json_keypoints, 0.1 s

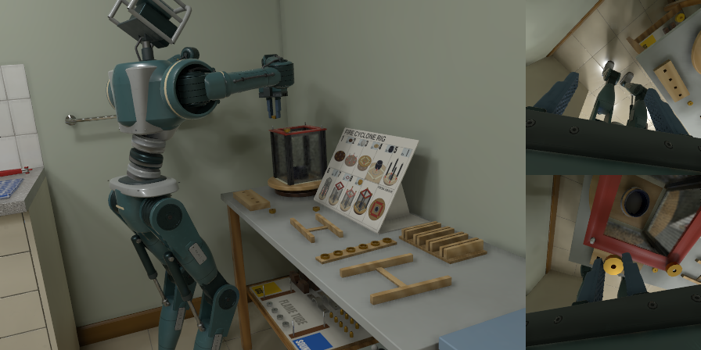R 527 -50 1072, -1 -1 -100, 22 -98 0, 25. L 359 265 1133, 0 0 -100, 30 -95 0, 91. Base. Camera -680 -1391 1251, 62 75 -23, 75 -65 -8
{"right": {"points": [528.1, -48.8, 1192.2, 521.9, -27.6, 1072.1, 531.7, -71.5, 1072.3]}, "left": {"points": [358.8, 264.9, 1253.1, 375.7, 212.8, 1132.9, 342.3, 318.2, 1133.3]}, "base": [0.0, 0.0, 0.000]}

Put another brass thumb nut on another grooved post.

{"right": {"points": [555.1, -19.4, 1193.2, 552.7, -10.0, 1073.2, 557.2, -29.9, 1073.2]}, "left": {"points": [358.8, 265.2, 1253.1, 375.8, 212.9, 1132.9, 342.4, 318.4, 1133.2]}, "base": [0.0, -0.2, 0.000]}
